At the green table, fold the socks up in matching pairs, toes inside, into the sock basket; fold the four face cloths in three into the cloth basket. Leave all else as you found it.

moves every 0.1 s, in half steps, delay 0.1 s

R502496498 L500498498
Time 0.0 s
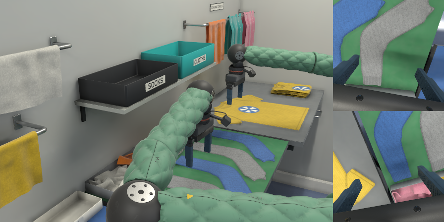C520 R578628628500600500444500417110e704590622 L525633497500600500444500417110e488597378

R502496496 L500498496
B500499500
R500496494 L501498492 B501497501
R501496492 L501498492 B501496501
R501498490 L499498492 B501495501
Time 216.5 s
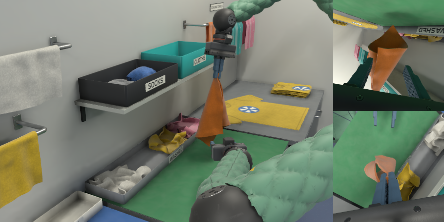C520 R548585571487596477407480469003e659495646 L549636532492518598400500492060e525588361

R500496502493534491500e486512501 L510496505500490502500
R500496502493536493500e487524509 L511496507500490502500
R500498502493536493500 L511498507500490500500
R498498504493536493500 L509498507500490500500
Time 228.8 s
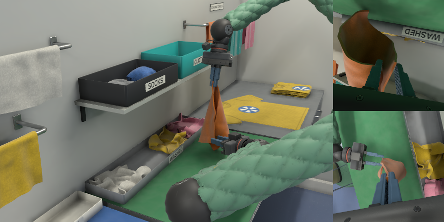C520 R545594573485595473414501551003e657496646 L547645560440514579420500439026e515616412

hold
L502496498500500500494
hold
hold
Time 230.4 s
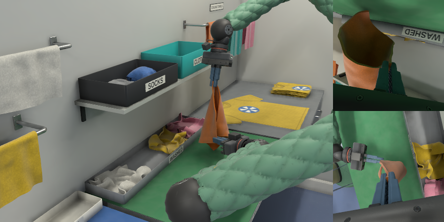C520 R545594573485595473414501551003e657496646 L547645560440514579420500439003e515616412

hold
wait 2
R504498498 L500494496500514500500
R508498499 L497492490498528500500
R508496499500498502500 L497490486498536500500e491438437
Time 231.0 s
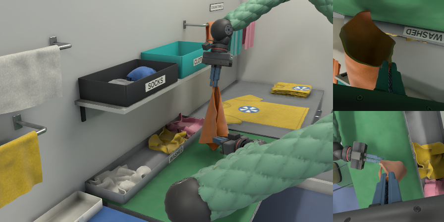C520 R545594573485595473414501551003e657496646 L546645560445514582417500444003e514615411

R508496499 L499488486498536500500
R508498499 L499488486498536500500
R508500499498500500500 L499490486498536500500
R508498501 L499490486498536500500
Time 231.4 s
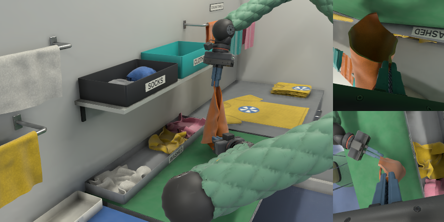C520 R547594573484595473414500550003e658497647 L546643557467515593406499467003e513603398

R508498501 L499490486496536498500
R508496501500498502500 L499490486496536500500
R508496501 L499490486498536500500
R508498501 L499488484498536500500
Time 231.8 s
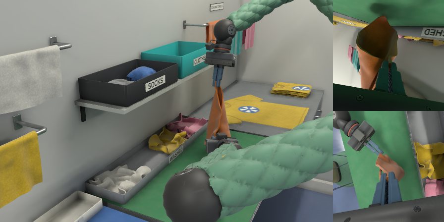C520 R548594573484595472413500549003e660497648 L545641555492517598400499492003e514595387

R508498501498500500500 L499488484498536500500
R508498501 L501490484498536500500
R508498501498498502500 L501492484496536500500
R510498501 L501488482494534500500
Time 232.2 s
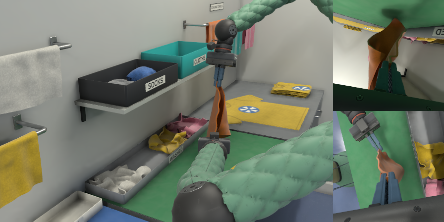C520 R549594574484594471413500549003e661498649 L545640551517519597402499517003e518597378

R514500505 L503484482494532500500e515536491
R521502506498500502500 L505480482488530501500
R529502510496500502500 L508474481482528501500
R533502511494500502500 L510470481476524502500
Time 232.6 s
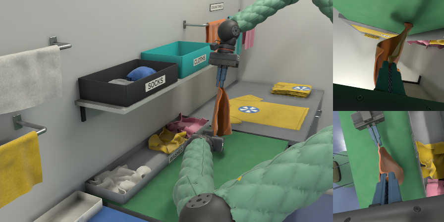C520 R552595574482594470412499548003e664500651 L545637547538526589408501539003e521601374

R537506513494500502500 L512468481474524502500
R537506513494500502500 L512466481472524504500e472424530
R535506511494500502500 L512468479472524504500
R535506509494500502500 L510466477472522504500
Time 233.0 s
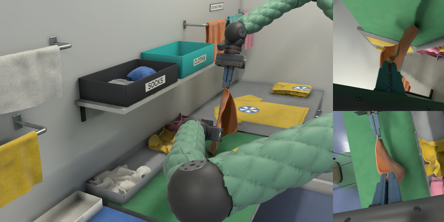C520 R559597577481592466412500548003e672504655 L547631543551542575415507553003e516586377

R535506507494500502500e527520516 L512466477472518506500
R536508503496500502500e523520514 L516468479473512510500
R536508497496500502500e522536520 L520468480473506514500
R538510495496500502500e522554526 L520470480473502516500
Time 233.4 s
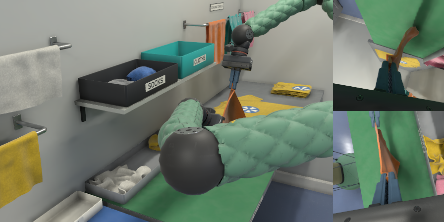C520 R566599578479590463412500548003e681508658 L549625538555558560421514559003e513571381

R538512495496500502500e522548522 L520470480471500518500
R536512493496500502500 L520470480471498518500
R534512493496502502500 L520468478473498518500
R533512491496500502500 L520468476473498518500e499424534
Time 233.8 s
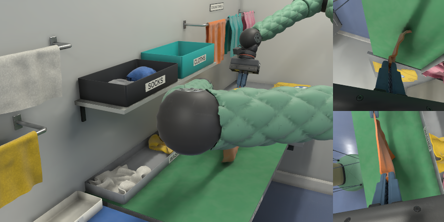C520 R573602577478589460412499548003e688516663 L553619534546575547418515556003e512554385

R535510491496500502500 L520470476473498518500
R537510491496500500500e519536514 L520470476473498518500
R537510491496500500500e522548518 L524472476473498516500
R541510487496500496500 L530478475475498516500
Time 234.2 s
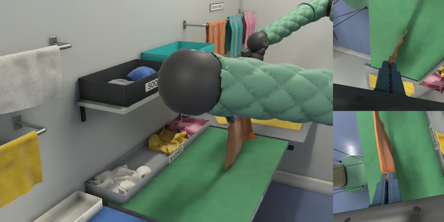C520 R580604575476587457412500548003e694522665 L557613530535588533415514551003e513538390

R547508482496500494500 L538486473477500514500
R548502478495500492500 L542490470479502512500
R550502478497500490500 L546492470479502512500e502456546
R550502478497500490500 L546492470479502512500e502454548
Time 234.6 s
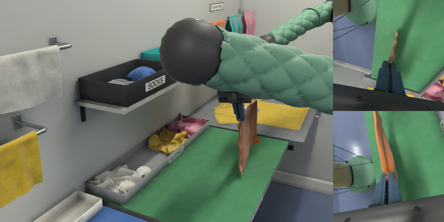C520 R589606571479586454412505548003e700528667 L565610525526595519414514549003e514527397

R548502478497500490500 L544492472479502510500e502458548
R548504478497500490500 L542494472481502510500e504462548
R541506483497500490500 L536498475483502509500
R527510488 L523506482486500505500
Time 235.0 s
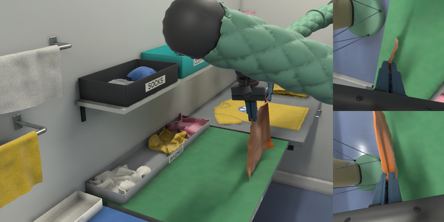C520 R599608567484586451413511548003e704530667 L574609520518598506413513548003e515517407

R514516495500500494500 L513514487490500501500
R504520500500500494500 L503522492
R500524502 L498524496498500496500
R496524504502500496500 L494526498498500496500
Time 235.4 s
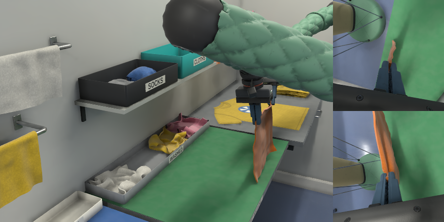C520 R601612566487585449413515548003e704532668 L576613519517598501413515547003e515515412

R493524507502500496500 L492526499
R485528511500500496500 L484530503498502498500e489524515
R475534516500500496500e466530507 L475534510e487526517
R467536519e460532507 L467536515498500496500e488530519
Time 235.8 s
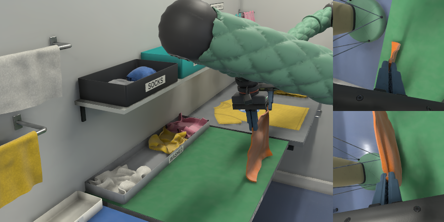C520 R598618567489585448414518547003e701534669 L573619521519598500414517548003e513519414

R466538521502500496500e454522504 L463538515
R466536521e456512502 L463538513498500498500
R466536521500500498500e456512500 L463538513498500498500
R466536521500500498500 L465538515
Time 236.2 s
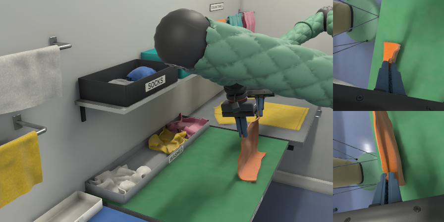C520 R591626571490585448414519547003e694539670 L566627525521598499414519547003e511524417

R466538521502500496500 L463538515498500498500
R466538521502500496500 L463540515
R466538521 L463538515498500498500
R464536523502500498500 L465538515
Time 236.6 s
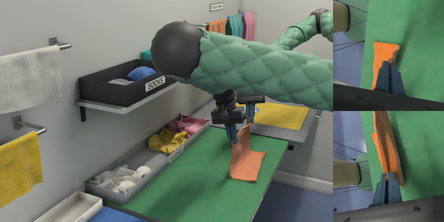C520 R583634575492584447414522547003e686542670 L558635529523597498414521547003e509531420

R464536523502500498500 L465538515500500498500e492532523
R466536521500500496500e452516496 L463540515500502496500e492532523
R466538521e449516494 L463538515
R464538521 L463538515498500498500
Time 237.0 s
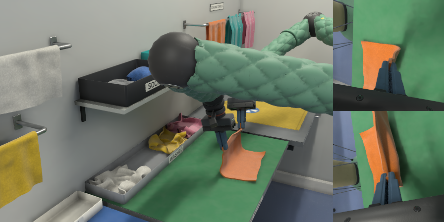C520 R576643580493584446415524547003e679545670 L551643533525597497415523547003e507536423

R464538521502500498500 L463540515498500498500
R466536523502500496500 L463538515498500498500
R466534521500500496500 L465536513498500498500
R469530519 L469532511498500498500
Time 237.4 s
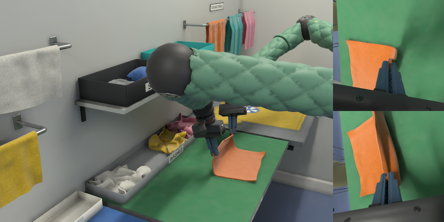C520 R568651584495584445415525547003e672549669 L543651537526596496415525546003e506542427

R475526516502500498500 L473528510
R477524514502500496500 L477524508500500498500e496528520
R477522514 L477524508498500496500e496528520
R479522514500500498500 L476524506e496530522
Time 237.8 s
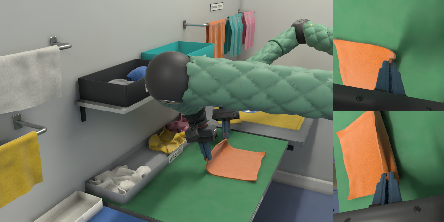C520 R562657587496583445416527546003e666553668 L538657540528596495415527546003e505547430

R477524516500500496500 L477526508e498528526
R477520514e463520491 L477522508500502498500
R477522514e463520491 L477524508498502496500
R477520514502500498500e461516489 L475520508
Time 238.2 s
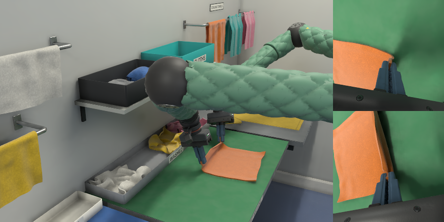C520 R558662590498582444416529546003e662557667 L533662543530595494416529546003e505550434

R479522514500500496500e461520489 L478524506498500498500
R487512509e473520492 L486516501
hold
hold
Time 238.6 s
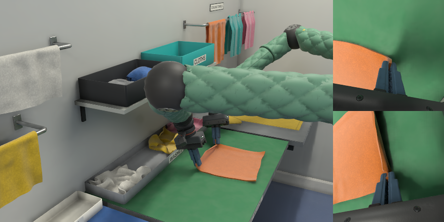C520 R554666592499582443417531546003e657559666 L529666545531595493416530546003e504553437

hold
R502498502
hold
R502494502506498502500 L500496494502500504500
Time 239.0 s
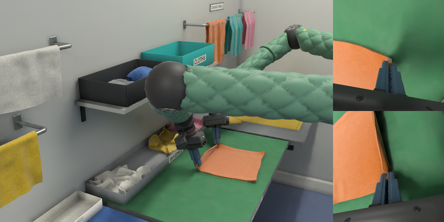C520 R554666592499582443417531546003e657559666 L530666545531595493416530546003e504554436

R504484500513498511500 L505484492507500513500
R510474499520498518500 L511474489512500523500
R518472497522500524500e529484508 L517470487514500529500
R524474494520500524500e537496511 L525474486514500529500
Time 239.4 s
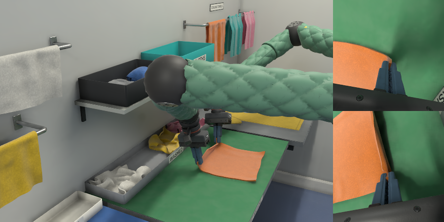C520 R555663591491586450414519547003e660555667 L531663544520598499413518547003e505549434

R526480494516500525500 L531480483514502529500
R530486494516500527500 L535484481514502529500
R533492489516500527500e541508509 L538490479514500527500
R535492487516500527500e551530512 L544496476514500527500
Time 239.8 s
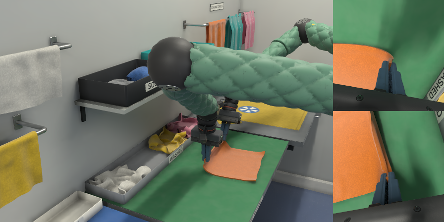C520 R560660589474588460413497549003e669553669 L537658542499599510412494548003e506540432

R537498489516500525500e555546512 L546502476514500529500e493526493
R537502489516500527500e555556512 L544506478514500529500e489548491
R533510487518500527500e553566508 L540512477516500529500e492554501
R529512490518500527500 L534516479516500529500
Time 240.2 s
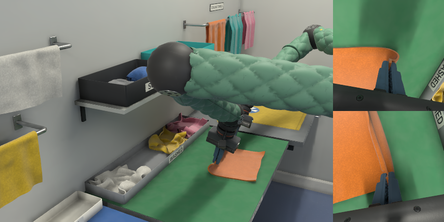C520 R568660586458585469415476547003e682560672 L546659538480596521416472546003e506542430

R525516492516500527500e552578502 L531522481514500529500
R522520496516502527500e552586498 L525526486514500529500
R516522499516502525500e546582496 L519526488514500527500
R508518499514502523500e534570493 L511524491512500523500
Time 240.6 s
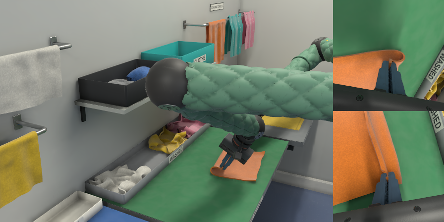C520 R572664585443579477421456543003e694576672 L552664536461587532424451542003e504551434

R504512502509502515500e517546493 L505514492507500515500
Re506518498
hold
L500502494
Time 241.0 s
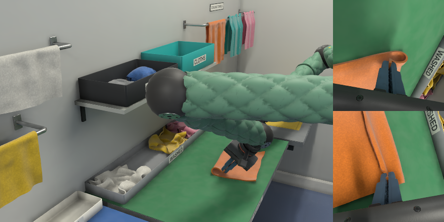C520 R573666584436574481426447541003e700585671 L553666535454581536428442539003e504558436

R500498502
R496496504
R493496507e494510498 L502498494
R493496507e500518498
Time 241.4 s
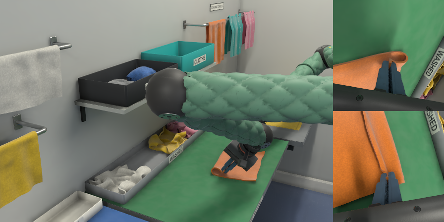C520 R572666585436574481426447541003e700585671 L553666535454581536428442539003e504558436

R493496507e498516498 L500498494
hold
hold
R500498502502502500519 L502500494498498500519
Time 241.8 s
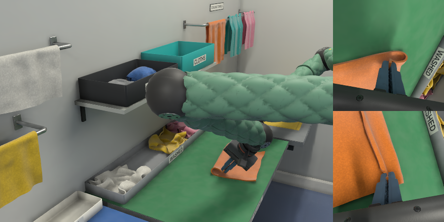C520 R571666585436574481426447541003e700588671 L553666536454581536428442539003e504558436

hold
hold
R500498500502500500500
hold
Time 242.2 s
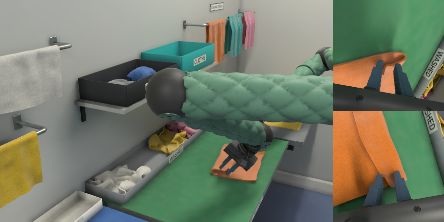C520 R571666586436575481426447541022e700588671 L553666535454581535428442539022e504558436

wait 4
R500496496 L500498496
hold
hold
R502496498500500500512 L504496496500500500512
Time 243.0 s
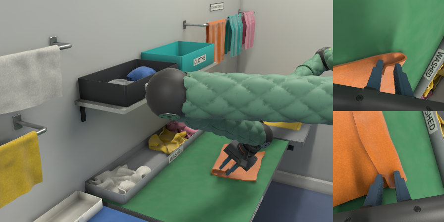C520 R571666586436575482426447541022e700588671 L553666535454582535428443539022e504558436

R508488499500500498500e506504500 L507486493500500498500
R516478501500502494500e514506499 L511476489498500494500
R520474500500502494500e512498499 L513470487497500492500
R520472500500502494500e508486501 L513470485495500492500
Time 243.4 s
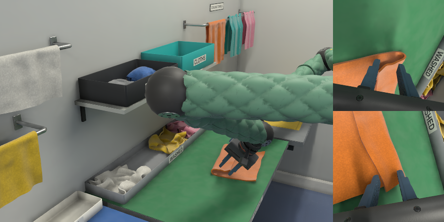C520 R572664586438576482425448541034e702588671 L554664534455583534427444540034e504556435

R518476503501502492500e502484502 L515472487495500492500
R520478500501502488500 L515474489495500490500
R524482496503502482500 L517480491493500487500
R527484492504504478500 L519484490491500485500
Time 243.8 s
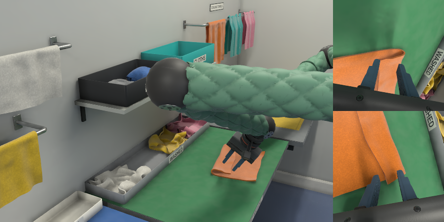C520 R576660587442580483423453543034e705585671 L557658531461586531424450541034e504551432

R529488490504504474500 L521488490489500483500
R531490487506506469500 L523490492486500481500e502476506
R531490487506506469500 L523492492486500479500e502478504
R531488487506504469500 L521492492488500479500e504480504
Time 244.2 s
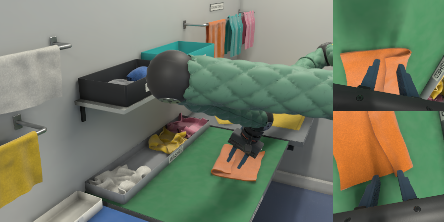C520 R582657585457589487417467544034e700582672 L561656530472593524419463545034e505546432

R531488487506504469500 L523490492488500479500e502484500
R531486485506506469500 L525490492486500479500e502492506
R533488487506506469500 L523490492486498479500e502496506
R531488487506504471500 L522490494488498481500
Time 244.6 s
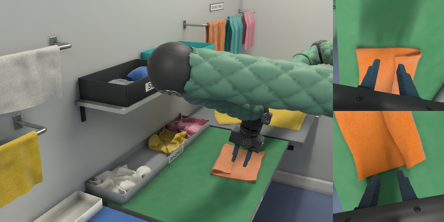C520 R589655583477597491413484547034e692579672 L566655529486598515414480548034e506542432

R519492492503502482500 L514492495493500489500
R508494495
hold
hold
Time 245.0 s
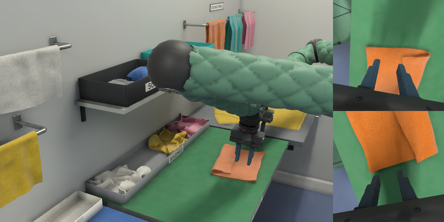C520 R593654582490599493412495548034e687577672 L569654528495599509413491548034e506541433

R511516485506500498504 L517516493496496500504
R520534472512498497500 L531536489494490500500
R523542468514496497500 L537542489494488500500
R522538472512496497500e469546490 L533538489494490500500
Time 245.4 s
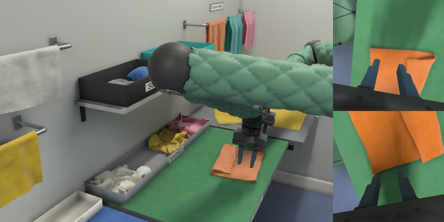C520 R595658579491600497412494547034e684580671 L572657527494600507411492545038e506544437

R518532478508498497500e485558489 L525532490496494500500
R515530485e495554488 L517530493498496500500
R507524491502500500500e499544490 L510524495
R505522494502500500500e501538492 L506522496
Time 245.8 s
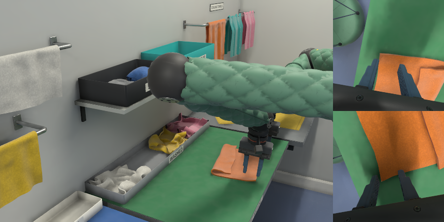C520 R598665575493600503411493545038e680589669 L577665526494600503409493541038e505551443

R502518496e502528494 L504520496
R502514498 L502514496
R500512498 L502512498
R502510498 L502510498
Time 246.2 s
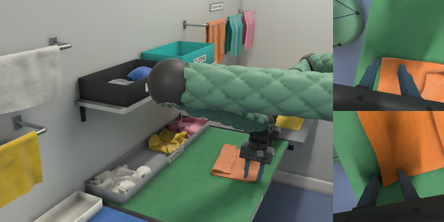C520 R599670575494600503411493545038e681595668 L578669525494600503409493540038e505554444

R500506498 L500506498
L500502498
hold
hold
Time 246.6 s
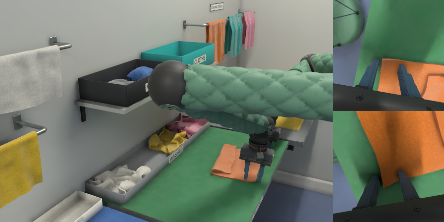C520 R599671575494600503411493545037e681595668 L578671525494600503409493540038e505555445

R502506498500500500497 L500502498500500500497
hold
hold
R500506498502500502497 L502502498500500500497
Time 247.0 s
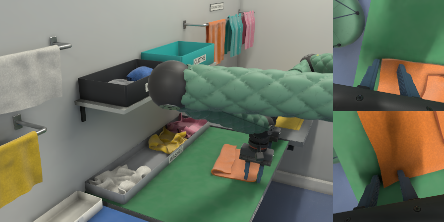C520 R599671575494600503411493545035e681595668 L578671525494600503409493540035e505555445

hold
R498506498500500502497 L502502498500500500497
hold
L502502498500500500497
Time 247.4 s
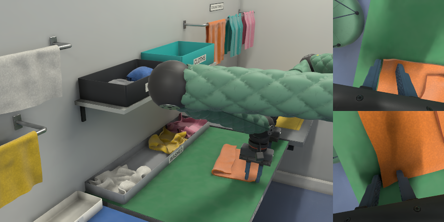C520 R599671575494600503411493545032e681595668 L578671526493600503409493540030e505555445

hold
L502502498500500498497
hold
L504502496500500500497
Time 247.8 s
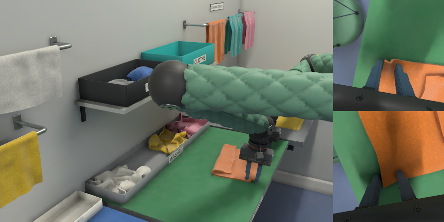C520 R599671575494600503411493545032e681595668 L577671526493600503409493540025e505555445

hold
L504502496500500498497
hold
L504502496500500498497
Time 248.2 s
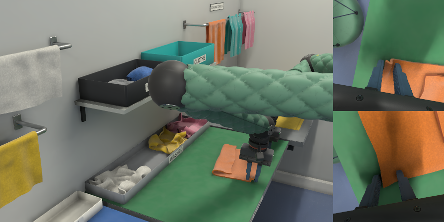C520 R599671575494600503411493545032e681595668 L577671526493600503409492540020e505555445

hold
L504502496500500498497
hold
L504502496500500498497
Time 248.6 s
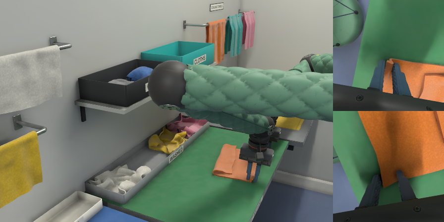C520 R599671575494600503411493545032e681595668 L577671526493600504409492540016e505555445

hold
L504502496498500498497
hold
hold
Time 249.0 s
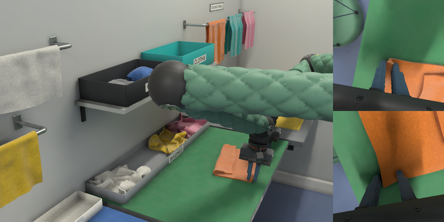C520 R599671575494600503411493545032e681595668 L577671526493600503409492540012e505555445

hold
hold
R498506500500500502495 L504502496500500498497
L504502496500500500497
R498506500502500500495 L504502496500500500497
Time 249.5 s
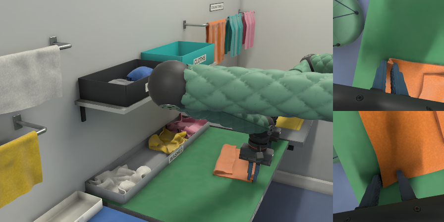C520 R599671575494600503411493545032e681595668 L577671526493600503409492540010e505555445

R498504498502500500495
hold
R502504498500500500495
L504504496500500498497
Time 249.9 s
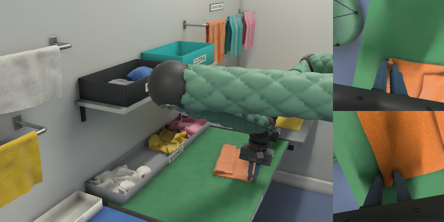C520 R599671575493600504411492545018e681596668 L577671526492600503409492540008e505555445

R504504496500500500495
hold
R506506496498500498495
hold
